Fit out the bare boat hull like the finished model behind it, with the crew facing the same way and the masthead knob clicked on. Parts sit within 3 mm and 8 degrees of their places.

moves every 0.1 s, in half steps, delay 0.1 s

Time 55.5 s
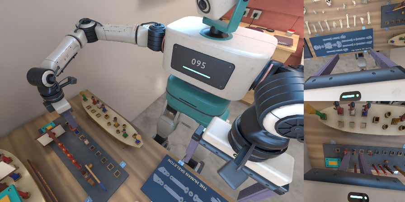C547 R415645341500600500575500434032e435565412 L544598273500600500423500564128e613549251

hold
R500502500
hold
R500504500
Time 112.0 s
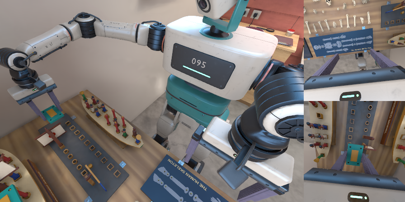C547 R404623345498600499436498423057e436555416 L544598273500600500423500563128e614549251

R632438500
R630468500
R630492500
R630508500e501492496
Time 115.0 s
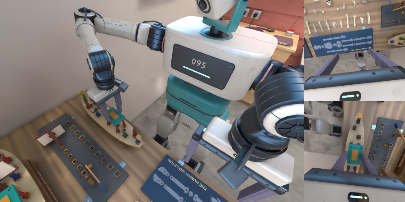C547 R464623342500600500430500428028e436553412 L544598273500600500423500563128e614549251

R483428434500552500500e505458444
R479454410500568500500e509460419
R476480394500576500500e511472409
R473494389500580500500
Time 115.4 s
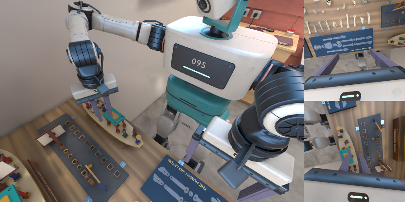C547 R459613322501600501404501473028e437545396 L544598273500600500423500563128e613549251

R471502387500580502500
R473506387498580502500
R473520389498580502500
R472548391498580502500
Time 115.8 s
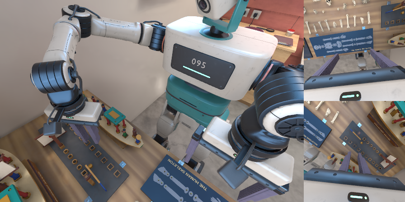C547 R454615300501600501404500526028e443545374 L544598273500600500423500563128e613549251

R476572405498570502500
R482588432498552502500
R487584462496532503500
R493568485496514503500
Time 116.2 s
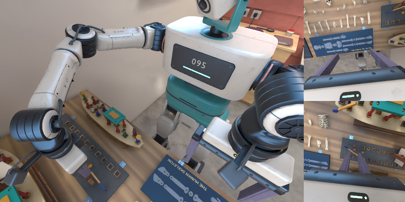C547 R450632285501600501422500563028e450554358 L544598273500600500423500564128e613549251

R497544496
R500520500
hold
R498500500500500500500
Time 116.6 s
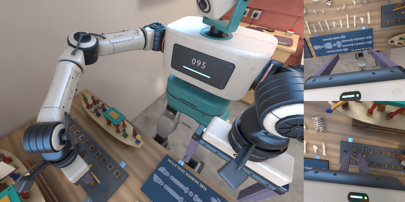C547 R450637284500600500423500564028e450557358 L544598273500600500423500564128e614549251

hold
hold
hold
hold
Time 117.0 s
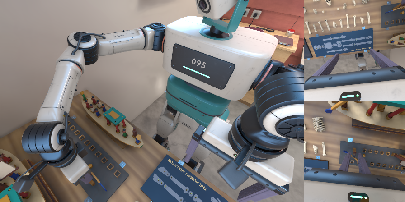C547 R450637284500600500423500564028e450557358 L544598273500600500423500563128e614549251

hold
R500510500500502500500
R500520502
R500524502500502500500e501504496
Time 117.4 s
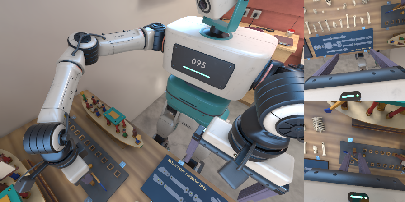C547 R450639284500600500424500565028e450558358 L544598273500600500423500563128e614549251

R500520500
R500512498
R500506500500500500472
hold
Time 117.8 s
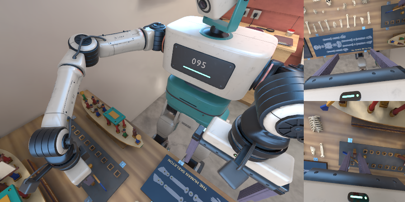C547 R450643284500600500424500565028e450559357 L544598273500600500423500564128e614549251

R500500500
hold
hold
hold
hold
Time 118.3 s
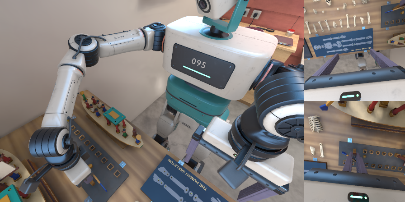C547 R449643284500600500424500565014e450559357 L544598273500600500423500564128e614549251

R500500500502500498500
R500498500
R500490500502500498500
R500480500
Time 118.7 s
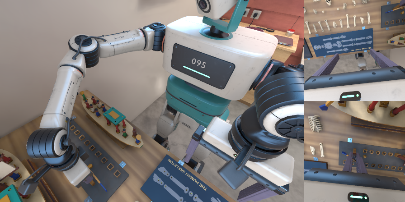C547 R449642284501600502424500565014e450559357 L544598273500600500423500563128e614549251

R500474500
R502466502
R512446512
R523424531
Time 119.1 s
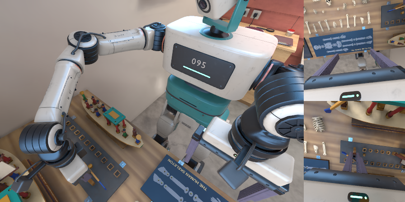C547 R451633285501600501424500565014e450554359 L544598273500600500423500563128e614549251

R546410557
R564406578
R574410591
R579424598504498499500
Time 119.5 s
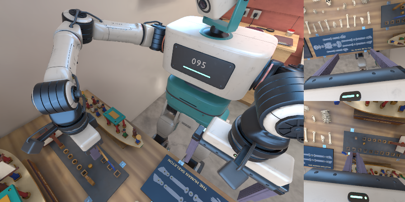C547 R463613301501600500424500565014e445541373 L544598273500600500423500564128e614549251

R579456598e490462562
R579488596e491476554
R576522593e489494542
R569550584502498498500e489508528
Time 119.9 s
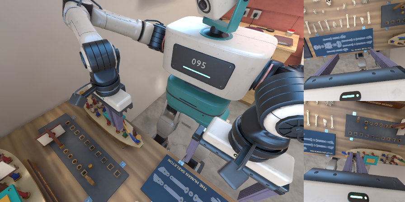C547 R481609321500600501423500564014e443536385 L544598273500600500423500563128e614549251

R548572559e489520510
R528582534
R513572514
R505552505
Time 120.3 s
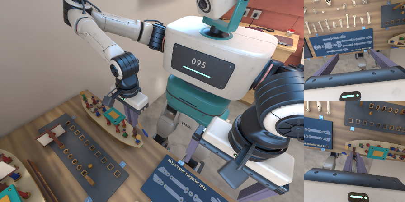C547 R488625330501600502423500564014e440541386 L544598273500600500423500563128e614549251

R500526502
R500508498
hold
R500500500
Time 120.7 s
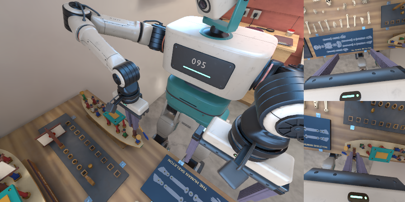C547 R488629330501600502423500564014e440543385 L544598273500600500423500563128e614549251

hold
R500504500
R500510498
R500516498
R500520500
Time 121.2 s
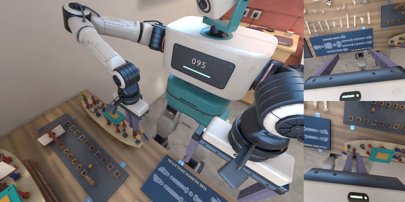C547 R488631330501600502423500564014e440544384 L544598273500600500423500564128e614549251

R500522500
R502522500
R500516500
R500510500
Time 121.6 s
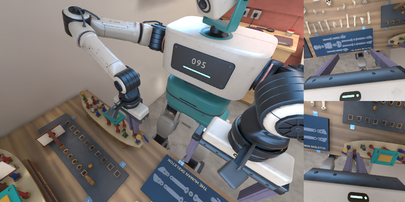C547 R488635330501600502423500564014e440546383 L544598273500600500423500564128e614549251

R500504500
hold
hold
R502500498506500511500
R504500497512500520510
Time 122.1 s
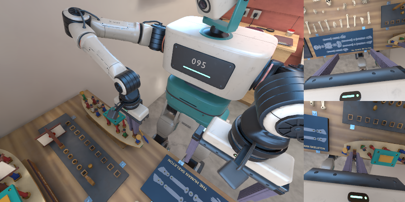C547 R488636330500600502423499564014e441546380 L544598273500600500423500564128e614549251

R504500497509500515500
R502500500
R500500500
hold
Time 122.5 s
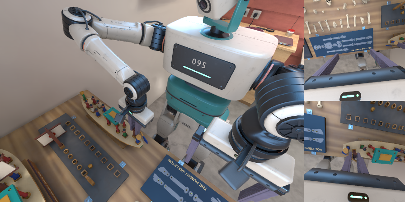C547 R489636330492599507423489563024e443544374 L544598273500600500423500564128e614549251

hold
hold
hold
R496480501
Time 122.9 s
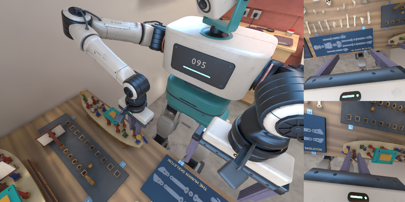C547 R489636330492599507423489563024e443544374 L544598273500600500423500564128e614549251

R490458500
R461432496e495468541
R430412494e491466564
R399404491500500498500e487476577
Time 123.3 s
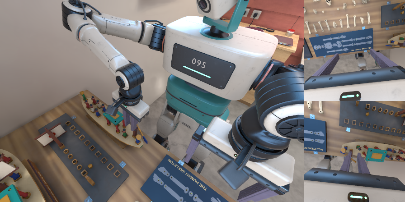C547 R480622329492599507423490563024e442538383 L544598273500600500423500563128e614549251

R379408490497500496500
R370432489497500496500
R370460489497500496500
R370484487497500496500
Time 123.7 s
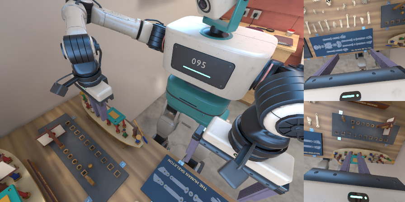C547 R453606327496600504423494564024e439539397 L544598273500600500423500563128e614549251

R370498487495500497500
R370508487496500499500
R368518490498500498500e496518487
R372544487498500498500e497520472
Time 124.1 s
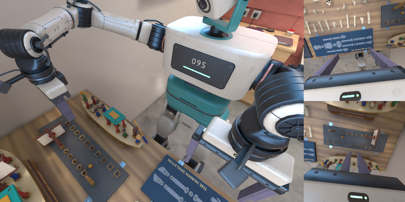C547 R424607325500600502423499564024e438543398 L544598273500600500423500563128e614549251

R380568488e496534464
R407568491498500502500e496536466
R440554494
R471530495
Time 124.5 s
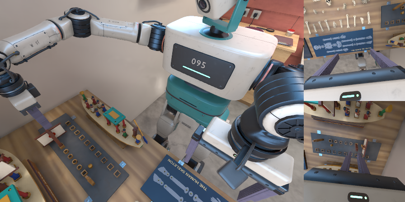C547 R403620324501600500423501564024e437550391 L544598273500600500423500564128e614549251

R491512495
hold
hold
R500512500
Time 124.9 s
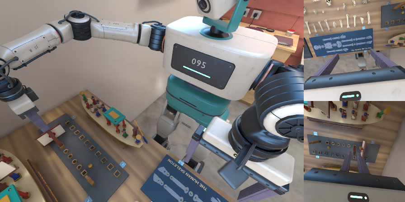C547 R403621323500600500423500564024e437551390 L544598273500600500423500564128e614549251

R500528500
R500548498
R500564498498502500500
R500570498
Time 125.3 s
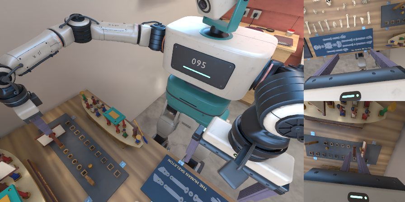C547 R403631323500600500423500564024e436555390 L544598273500600500423500564128e614549251

R500568500
R500552500
R500534500
R500518500
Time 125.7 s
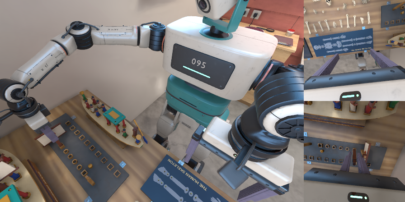C547 R403643323500600500424500565024e436560389 L544598273500600500423500564128e614549251

R500506500500500500476
hold
hold
hold
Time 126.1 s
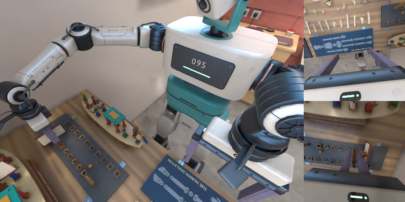C547 R403643323500600500424500565012e436560389 L544598273500600500423500564128e614549251

R500500500
hold
R500498500
R500490500
R500480500
R500472500
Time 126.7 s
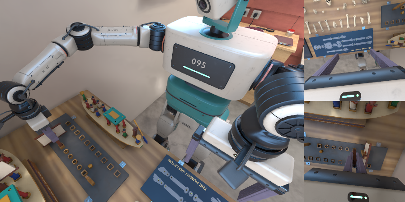C547 R403642323500600500424500565011e436559389 L544598273500600500423500564128e614549251

R502466502
R516444511
R535420525
R558408543e501452567
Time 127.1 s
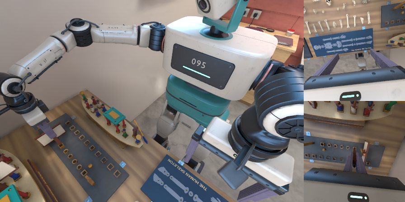C547 R405631325500600499424500565011e436554395 L544598273500600500423500564128e614549251

R579414558
R591440568
R595468571
R595488569
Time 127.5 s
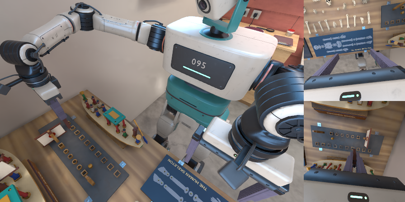C547 R423615337499600499424500565011e437549414 L544598273500600500423500564128e614549251

R594500567
R592518566
R585532561504498497500e511516553
R563542546
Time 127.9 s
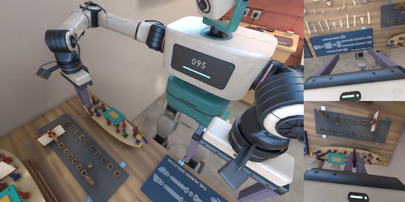C547 R443617351499600499424500564011e440552428 L544598273500600500423500564128e614549251

R539542528502500498500
R518528513
R507510505
hold
